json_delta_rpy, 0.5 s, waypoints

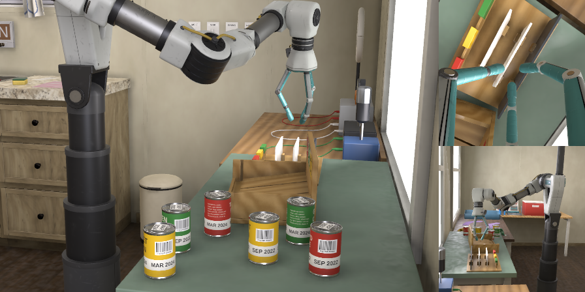R 567 186 160, -2 20 -98, 100 -3 -3, 28, tips 0 -20 200, 18 10 200, -18 10 199. Base. Camera 616 -1497 441, -16 96 -21, 99 17 1

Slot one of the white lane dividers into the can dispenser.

{"arm": {"position": {"x": -3.6, "y": 23.4, "z": -67.7}, "rotation": {"roll": -1.1, "pitch": -1.0, "yaw": -0.5}, "thumb": {"thumb_x": 0.0, "thumb_y": -0.2, "thumb_z": 0.0}, "index": {"index_x": -0.3, "index_y": 0.2, "index_z": 0.1}, "middle": {"middle_x": -0.2, "middle_y": -0.4, "middle_z": 0.3}}}
